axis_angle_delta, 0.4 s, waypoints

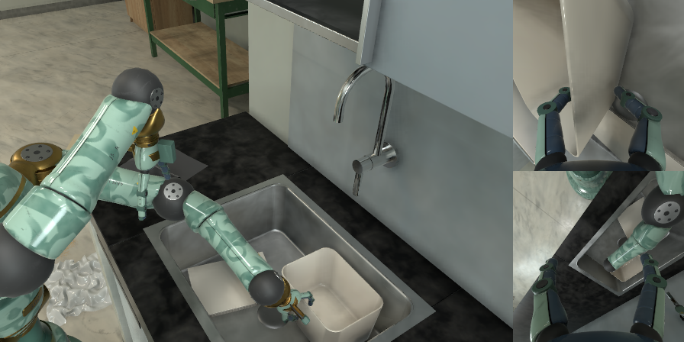R 354 58 467, 0 0 -100, 0 100 0, 83, tips 0 -50 96, 0 49 97. L 593 170 93, 39 40 -83, -59 -59 -56, 32, tips 0 21 96, 0 -21 97. Camera 628 -431 912, -18 78 -60, 97 22 0

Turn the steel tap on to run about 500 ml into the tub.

right position: 0.0 0.0 0.0; rotation: -0.51 0.63 -0.58 0.1
left position: -0.2 0.1 -0.1; gripper: 3.2; thumb: 0.0 0.0 0.0; index: 0.0 0.0 0.0
